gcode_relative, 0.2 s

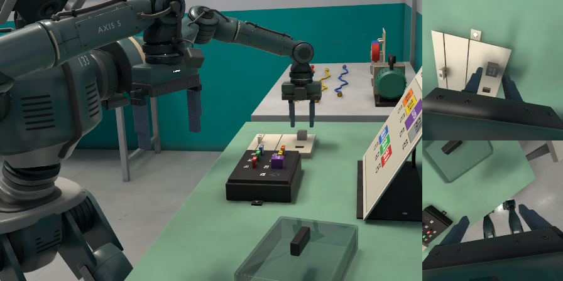R 417 3 243, 0 0 -100, 0 -100 0, 110. L 207 752 68, 0 0 -100, 90 44 0, 44. Base. Camera 1082 -652 486, -64 72 -27, 76 65 -6

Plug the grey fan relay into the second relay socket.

T2 G91 G1 X0.0 Y-0.2 Z-1.5
